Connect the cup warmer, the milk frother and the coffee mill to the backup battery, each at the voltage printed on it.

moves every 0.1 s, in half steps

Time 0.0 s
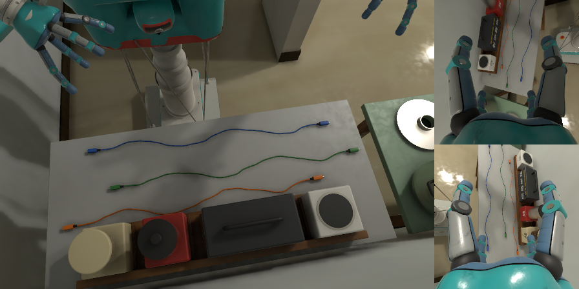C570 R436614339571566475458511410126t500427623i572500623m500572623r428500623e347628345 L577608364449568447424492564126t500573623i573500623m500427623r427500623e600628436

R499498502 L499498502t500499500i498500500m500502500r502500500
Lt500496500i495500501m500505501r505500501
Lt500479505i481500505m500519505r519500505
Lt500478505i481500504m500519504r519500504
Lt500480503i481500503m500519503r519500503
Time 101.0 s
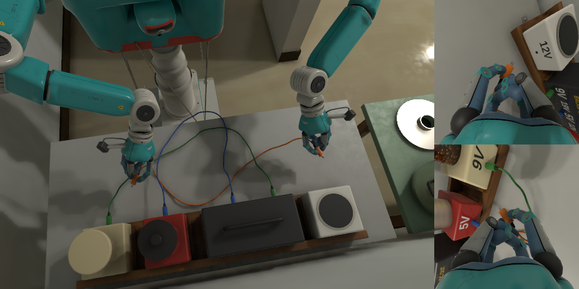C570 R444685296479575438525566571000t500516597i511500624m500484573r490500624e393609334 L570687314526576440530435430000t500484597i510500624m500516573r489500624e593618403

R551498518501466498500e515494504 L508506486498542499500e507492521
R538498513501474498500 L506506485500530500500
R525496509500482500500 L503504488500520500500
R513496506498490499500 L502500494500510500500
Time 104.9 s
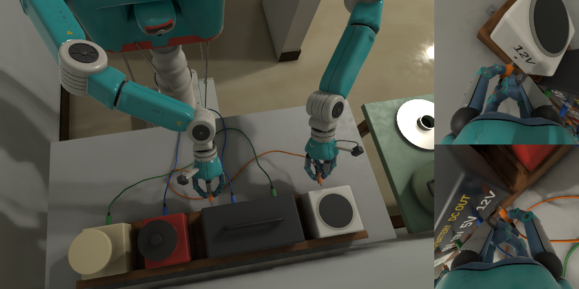C570 R494691285508577437491563577000t500516597i511500624m500484572r490500624e425627344 L569691296510576436511435425000t500484597i510500624m500516573r489500624e589621393

hold
hold
hold
hold
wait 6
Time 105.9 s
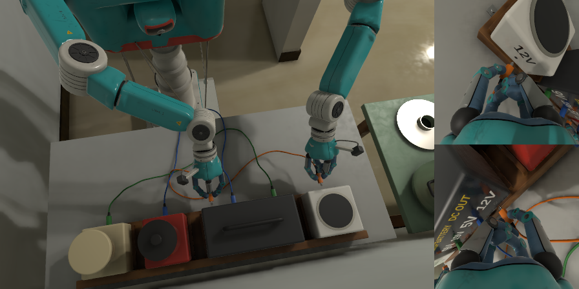C570 R494692285508577437491563577000t500516597i511500624m500484572r490500624e425627344 L569691296510576436511435425000t500484597i510500624m500516573r489500624e589620393

hold
R499498502e499516496
Re493524494
Re493526494 L500496500
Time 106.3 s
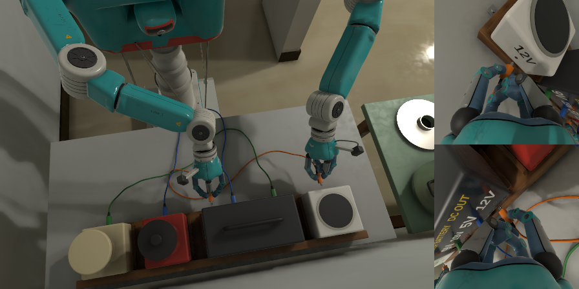C570 R494692285508577437491563577000t500516597i511500624m500484573r490500624e424630343 L569691296510576436511435425000t500484597i510500624m500516573r489500624e589621393

R500496500e495530496 L500496500
R501498496500500500500e504522501 L501498496
R504498493e509512507 L502498492
R504496493 L503498490
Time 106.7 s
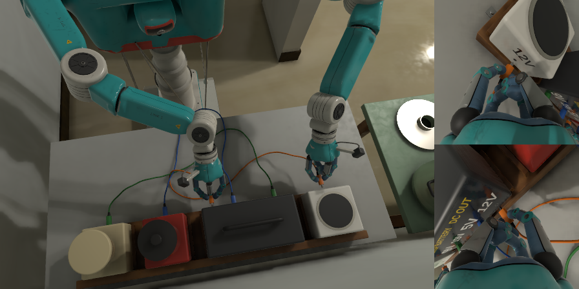C570 R494692284508578437491563577000t500516597i511500624m500484573r490500624e424634343 L569691295510576436511435425000t500484597i510500624m500516572r489500624e588621392

R502498494 L500498492
R502498494 L497498495
R503500497 L499498498
R502500499 L501500498
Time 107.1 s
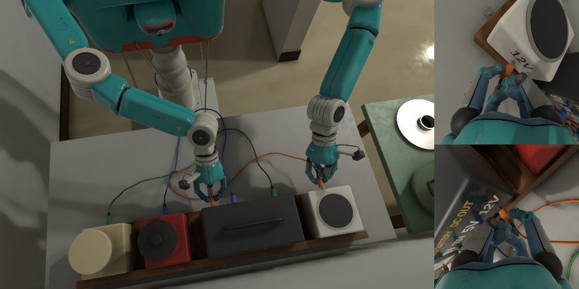C570 R495692282508577437491563577000t500516596i511500624m500484573r490500624e426635344 L569692293510576436511435425000t500484597i510500624m500516573r489500624e588621391

R502500499 L499502498
R501500496 L499500496
R501498496 L501496496
R499496496 L501496496
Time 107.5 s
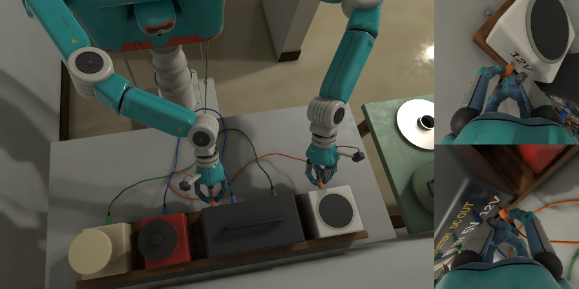C570 R495692281508577437491563577000t500516597i511500624m500484573r490500624e427636345 L569692292510576436511435425000t500484597i510500624m500516573r489500624e587622390

hold
hold
hold
hold
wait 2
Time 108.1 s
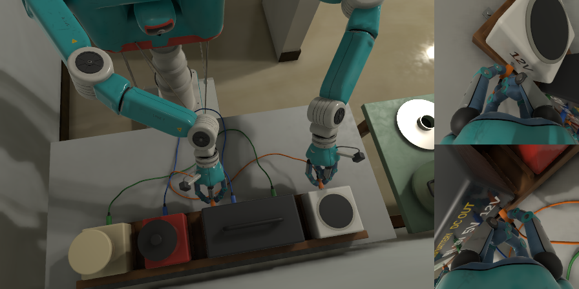C570 R495692281508577437490563577000t500516597i511500624m500484573r490500624e427636345 L569692292510576436511435425000t500484597i510500624m500516573r489500624e587622390

L501496496
L502496494
L502496494
hold
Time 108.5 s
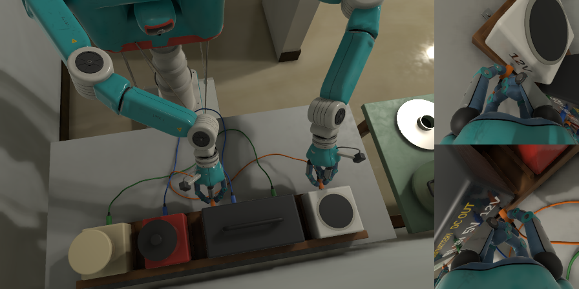C570 R495692281508577437491563577000t500516597i511500624m500484573r490500624e427636345 L569692292510576436511435425000t500484597i510500624m500516573r489500624e587622390

hold
Li492500496r509500496
Li485500491r515500491
hold
hold
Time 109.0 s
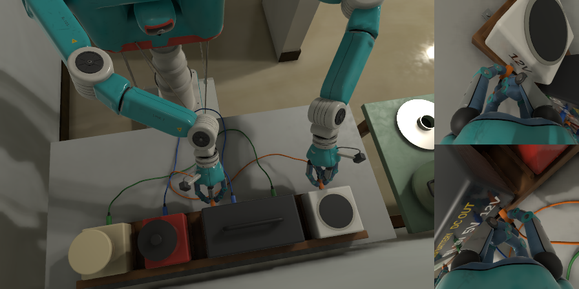C570 R495692281508577437491563577000t500516597i511500624m500484572r490500624e427636345 L569692292510576436511435425000t500484597i510500623m500516573r489500623e587622390

hold
hold
hold
hold
hold
Ri485500491r515500491
Ri484500491r516500491
hold
Rr515500491
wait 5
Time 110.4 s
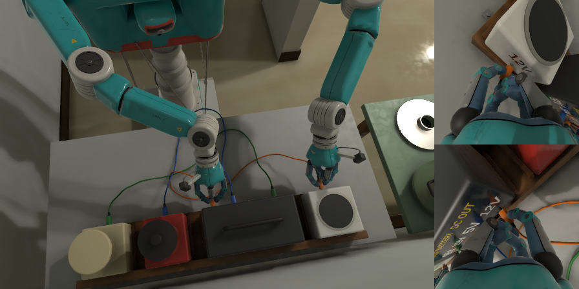C570 R495692281508577437491563577000t500516597i511500624m500484573r490500623e427636345 L569692292510576436511435425000t500484597i510500623m500516572r489500623e587622390

Re500510500
hold
Re498518499
hold
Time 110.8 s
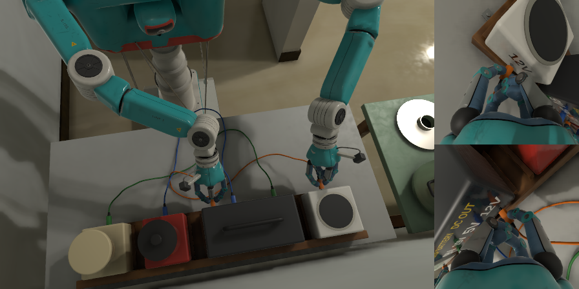C570 R495692281508577437491563577000t500516597i511500624m500484572r490500623e427638345 L569692292510576436511435425000t500484597i510500623m500516572r489500623e587622390

R499498498e500514500 L501496496
R499496496e503510503 L504494495
R499496496e501508502
Re502502501 L504496495
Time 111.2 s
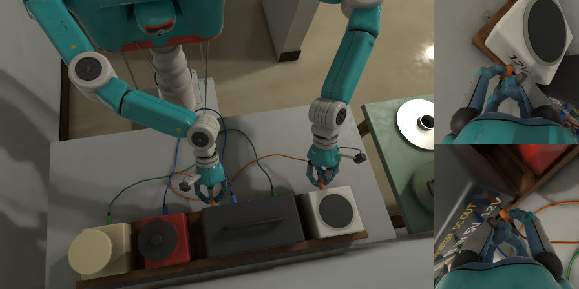C570 R495692281509577437491563577000t500516596i511500624m500484573r490500623e427640346 L569691291510576436511435425000t500484597i510500623m500516573r489500623e587622390

R497498495
L502498494
R499500496 L502500494498500499500
R501502496 L500502494
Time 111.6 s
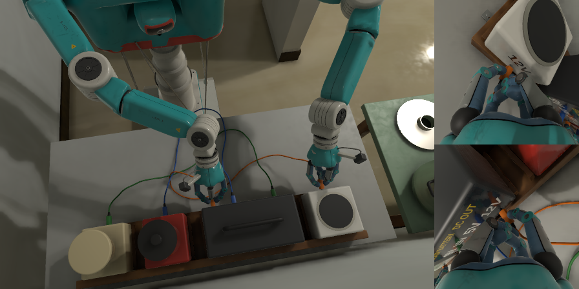C570 R495692281509577437491563577000t500516597i511500624m500484572r490500623e427640346 L569691291510576436511435425000t500484597i510500623m500516572r489500623e587622389

L500504494
R499500496 L500504492
hold
hold
R499498498 L501496496
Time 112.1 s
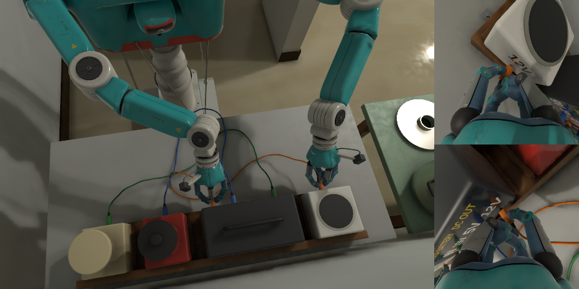C570 R495692281509577437491563577000t500516596i511500624m500484572r490500623e427640346 L569692291510576435511435425000t500484597i510500623m500516573r489500623e586622389

R496496499
hold
hold
hold
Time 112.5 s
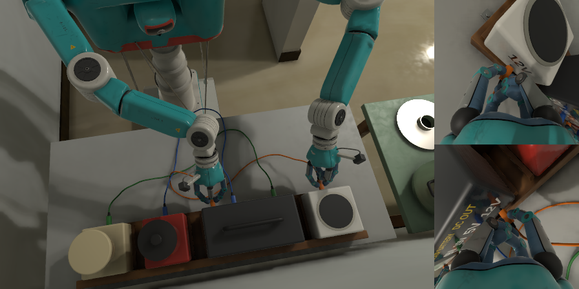C570 R495692281509577437491563577000t500516597i511500624m500484572r490500623e426640345 L569692291510576435511435425000t500484597i510500623m500516572r489500623e587622389

hold
hold
Li507500500r493500500
Li508500500r492500500
Lr492500499
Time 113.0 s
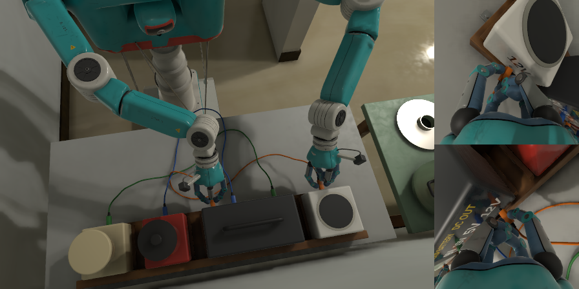C570 R495692281509577437491563577000t500516597i511500624m500484572r490500623e426640345 L569692290510576435511434425000t500484597i513500622m500516573r486500623e586622389

Li508500499r491500500
Li506500500r496500500
Li503500501
Lr501500501
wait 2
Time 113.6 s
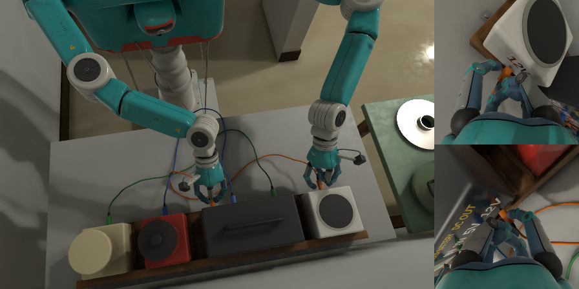C570 R495692281509577437491563577000t500516597i511500624m500484572r490500623e426640345 L569692290510576435511434425000t500484597i521500623m500516572r480500623e586622389

hold
Ri508500500m500499506r492500500
hold
Ri508500500r492500500
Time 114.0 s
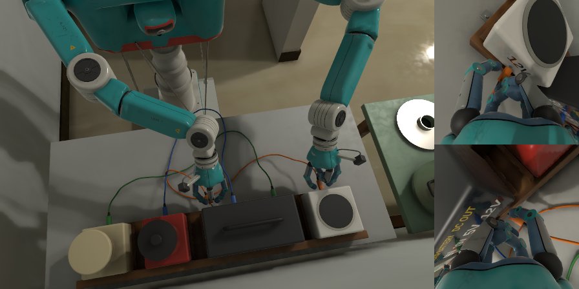C570 R495692280508577437491563577000t500516597i516500623m500484572r485500623e426640345 L569692290510576435511435425000t500484597i520500623m500516572r480500623e586622389

Ri509500500r491500500
Ri504500500r495500500
Ri501500500r498500501
hold
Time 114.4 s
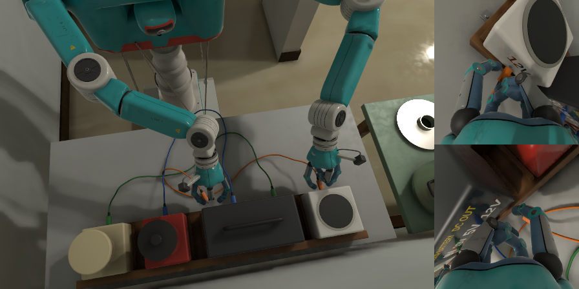C570 R495692280508577437491563577000t500516597i520500623m500484572r479500623e426640345 L569692290510576435511435425000t500484597i520500623m500516572r480500623e586622389

hold
Rr501500500
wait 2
L498498516
L496500528e510494517
L496500530e510494517
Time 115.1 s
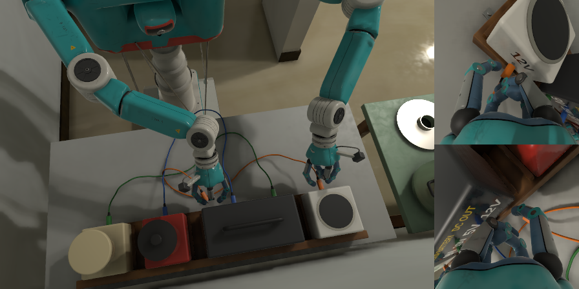C570 R495692281508577437491563577000t500516596i520500623m500484572r480500623e426640345 L569692293510576435511435425000t500484597i520500623m500516572r480500623e588622391

L495500526e508496515
R500498500 L498500516e506500510
L498496506e501500502
Le500500500
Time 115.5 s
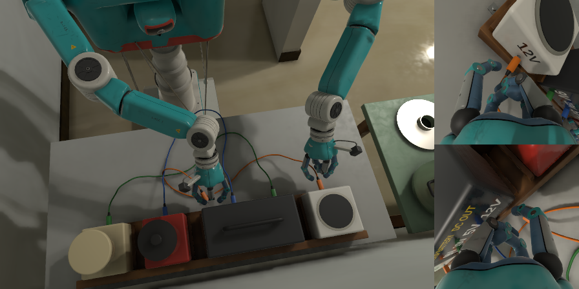C570 R495692280508577437491563577000t500516597i520500623m500484572r480500623e426640345 L568693297510575435511434425000t500484597i520500623m500516572r480500623e589621393

hold
Li491500500r508500500
Li492500501
Li492500500r508500500
Li490500498r510500498
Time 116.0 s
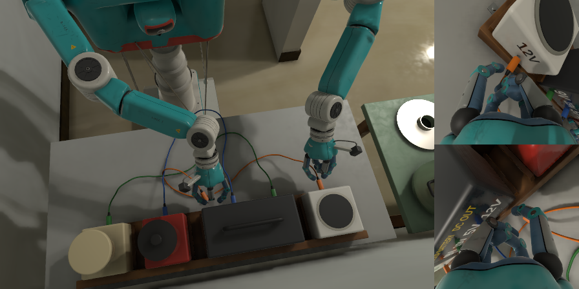C570 R495692280508577437491563577000t500516597i520500623m500484572r480500623e426640345 L569693297510576435511434425000t500484597i514500624m500516572r487500624e589621393

hold
hold
hold
hold
Li499500500r502500500
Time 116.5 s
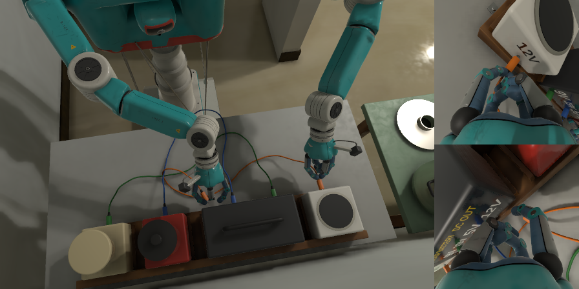C570 R495692280508577437491563577000t500516597i520500623m500484572r480500623e426640345 L568693297510576435511434425000t500484597i506500622m500516572r494500622e589621393

Li498500500
Lt500493488i497500499r503500499
Li496500499r503500499
Li496500498r503500499
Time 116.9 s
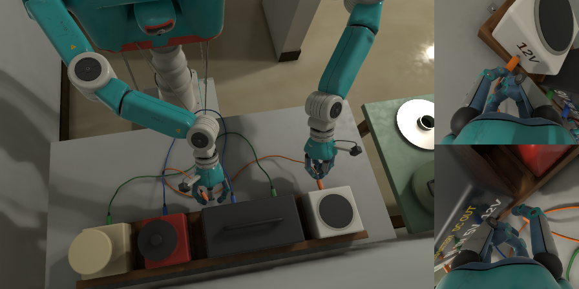C570 R495692280508577437491563577000t500516597i520500623m500484572r480500623e426640345 L568693297510576435511434425000t500484596i505500622m500516573r495500622e589621393

Li498500499r501500499
L501496496t500493488i500500499r500500499
L503496490m500501506
L502494486
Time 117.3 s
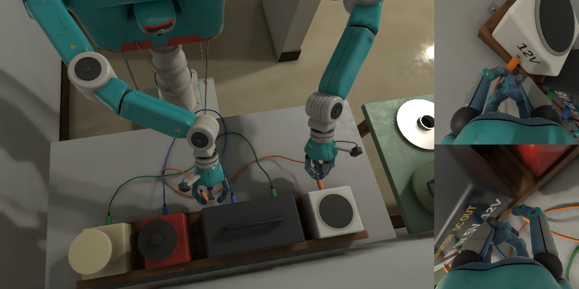C570 R495692281508577437491564577000t500516596i520500623m500484572r480500623e426640345 L569693296510576436511435425000t500484597i505500622m500516572r495500621e589621393

L503492482r500500501
L502490478t500493488i499500500
L501490473i499500501r498500503
L501490473i497500501
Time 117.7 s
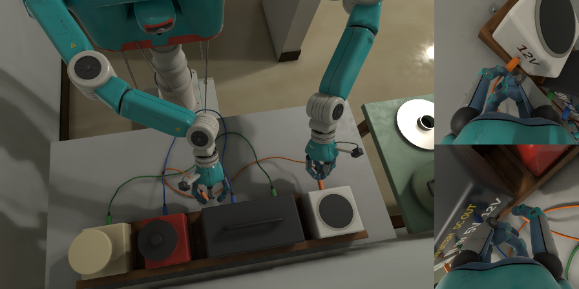C570 R495691281508577437491564577000t500516597i520500623m500484572r480500623e426640345 L569693296510577437512436424000t500484596i507500622m500516573r497500621e588621392

L501490473t500493488i496500501r496500504
L501488473i494500499r494500504
L500488471
L500488471
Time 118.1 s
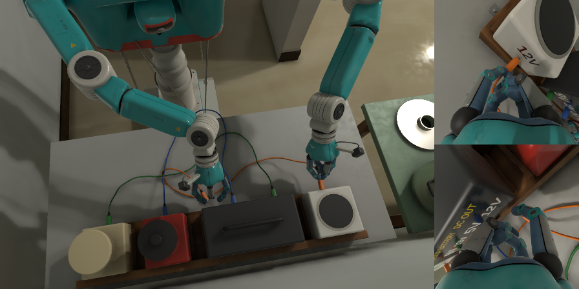C570 R495691281508577437491564576000t500516596i520500623m500484572r480500623e426640345 L569692296510577437512436424000t500484596i506500624m500516572r496500622e588621392

L499488473
L498492477
L499500489
L499500496
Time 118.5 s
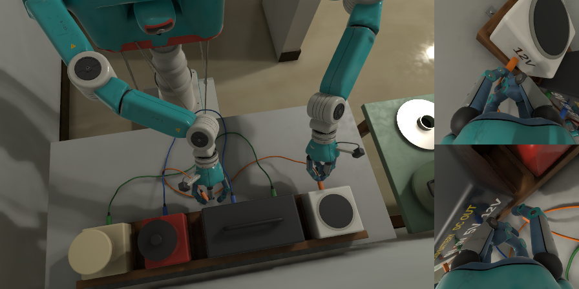C570 R495692281508577437491564577000t500516597i520500623m500484572r480500623e426640345 L569691295510576436511435425000t500484596i504500623m500516572r495500623e588621392

L499500498i504500499r500500498
L498500499i506500500
Li503500499
Li502500499r500500499
Li500500499
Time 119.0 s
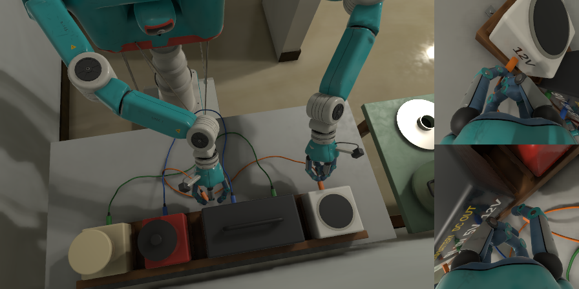C570 R495692280508577437491563577000t500516597i520500623m500484572r480500623e426640345 L569692295510576435511434425000t500484596i507500621m500516572r495500621e588621392

Li499500500r500500501
Lt500493489i498500501
hold
Li498500500r500500502
Lt500493488i508500500r490500502
L500498500r492500500
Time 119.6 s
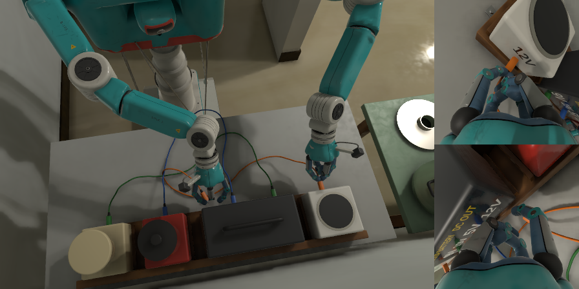C570 R495692280508577437491563577000t500516597i520500623m500484572r480500623e426640345 L569692295510576435511434425000t500484597i507500622m500516572r494500622e588621392

Lt500493488i508500500r492500500
Li508500500r492500500
Li509500501r491500501
Lr492500501
